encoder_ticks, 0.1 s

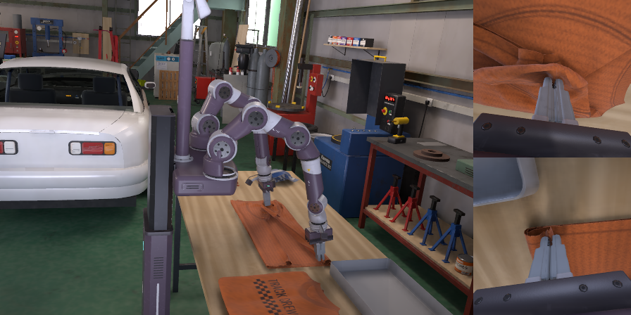R joints 14 43 56 66 25 6 -129, 456 -278 851, 18 0 -98, -98 -1 -18, 5. L joints 9 23 79 66 44 3 -53, 399 237 868, 18 0 -98, 0 100 0, 4. Torso joints 844. Base. Camera -268 -1684 1654, 24 93 -27, 97 -23 7
2208,2540,2682,2796,2327,2114,585,5,2155,2309,2948,2796,2545,2078,1449,4,844,0,0,2048

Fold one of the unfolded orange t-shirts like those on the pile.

2209,2520,2722,2779,2345,2107,565,19,2155,2309,2965,2779,2546,2077,1447,15,844,0,0,2048
